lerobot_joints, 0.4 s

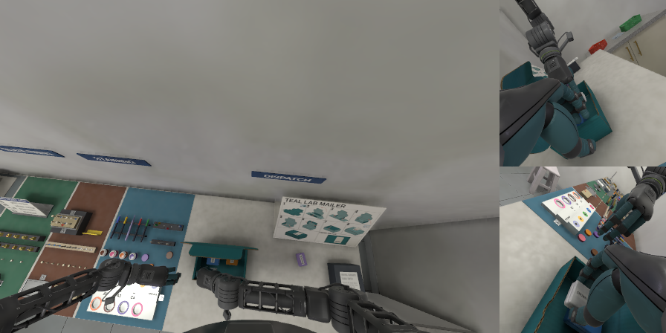R joints 1 10 -86 92 -8 -45 3, 95 169 95, 13 -2 -99, 9 100 -1, 35, tips 15 20 124, 24 70 125, 7 71 125, -10 43 55. L joints -19 81 -56 103 -30 36 30, 93 326 132, -3 -25 -97, 9 96 -25, 34, tips 15 -22 125, 24 -71 125, 6 -71 125, -10 -40 66. Torso joints 674. Base. Head 0 66. Camera 220 0 965, 41 0 -91, 0 -100 0
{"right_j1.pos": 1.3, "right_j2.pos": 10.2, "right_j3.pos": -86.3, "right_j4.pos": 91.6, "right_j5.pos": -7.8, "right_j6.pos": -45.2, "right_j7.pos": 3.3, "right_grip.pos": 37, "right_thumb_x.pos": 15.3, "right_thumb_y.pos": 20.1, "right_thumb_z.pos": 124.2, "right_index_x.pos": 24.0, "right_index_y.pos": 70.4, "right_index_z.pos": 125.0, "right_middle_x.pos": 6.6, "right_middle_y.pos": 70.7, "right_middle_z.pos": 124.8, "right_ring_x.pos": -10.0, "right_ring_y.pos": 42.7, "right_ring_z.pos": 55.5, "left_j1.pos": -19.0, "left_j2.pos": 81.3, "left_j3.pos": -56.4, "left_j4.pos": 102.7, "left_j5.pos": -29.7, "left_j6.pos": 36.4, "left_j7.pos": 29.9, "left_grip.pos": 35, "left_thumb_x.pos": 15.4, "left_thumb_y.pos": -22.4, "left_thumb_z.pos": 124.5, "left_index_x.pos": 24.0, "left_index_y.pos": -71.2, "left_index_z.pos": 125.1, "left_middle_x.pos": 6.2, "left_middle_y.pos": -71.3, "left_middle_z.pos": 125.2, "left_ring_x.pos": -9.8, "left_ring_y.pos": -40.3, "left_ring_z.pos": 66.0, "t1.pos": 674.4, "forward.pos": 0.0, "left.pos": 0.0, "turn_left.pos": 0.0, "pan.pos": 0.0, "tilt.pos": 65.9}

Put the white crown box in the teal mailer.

{"right_j1.pos": 1.8, "right_j2.pos": 5.6, "right_j3.pos": -86.5, "right_j4.pos": 76.4, "right_j5.pos": -9.3, "right_j6.pos": -34.5, "right_j7.pos": 5.3, "right_grip.pos": 22, "right_thumb_x.pos": 16.2, "right_thumb_y.pos": 32.4, "right_thumb_z.pos": 121.7, "right_index_x.pos": 22.7, "right_index_y.pos": 64.2, "right_index_z.pos": 123.8, "right_middle_x.pos": 6.3, "right_middle_y.pos": 64.7, "right_middle_z.pos": 123.3, "right_ring_x.pos": -9.9, "right_ring_y.pos": 41.9, "right_ring_z.pos": 56.0, "left_j1.pos": -19.0, "left_j2.pos": 81.2, "left_j3.pos": -56.4, "left_j4.pos": 102.6, "left_j5.pos": -29.7, "left_j6.pos": 36.5, "left_j7.pos": 29.9, "left_grip.pos": 36, "left_thumb_x.pos": 15.3, "left_thumb_y.pos": -22.5, "left_thumb_z.pos": 124.5, "left_index_x.pos": 24.1, "left_index_y.pos": -71.1, "left_index_z.pos": 125.1, "left_middle_x.pos": 6.2, "left_middle_y.pos": -71.2, "left_middle_z.pos": 125.3, "left_ring_x.pos": -9.8, "left_ring_y.pos": -40.4, "left_ring_z.pos": 65.4, "t1.pos": 674.6, "forward.pos": 0.0, "left.pos": 0.1, "turn_left.pos": 0.0, "pan.pos": 0.0, "tilt.pos": 65.9}
